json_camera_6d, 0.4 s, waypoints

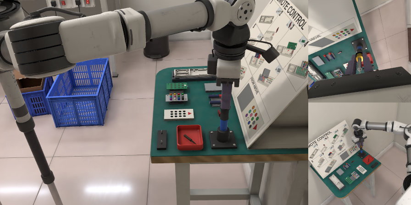R 169 -5 753, 7 81 58, -20 58 -79, 19. Base. Camera 570, -7 -81 -58
{"arm": {"position": [0.169, -0.005, 0.753], "rotation": [0.977, 0.063, -0.203, -0.202, 0.576, -0.792], "gripper": 0.019}, "base": [0.000, 0.000, 0.000]}

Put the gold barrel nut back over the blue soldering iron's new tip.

{"arm": {"position": [0.170, -0.004, 0.753], "rotation": [0.475, 0.483, -0.735, -0.877, 0.322, -0.355], "gripper": 0.000}, "base": [0.001, 0.000, 0.000]}
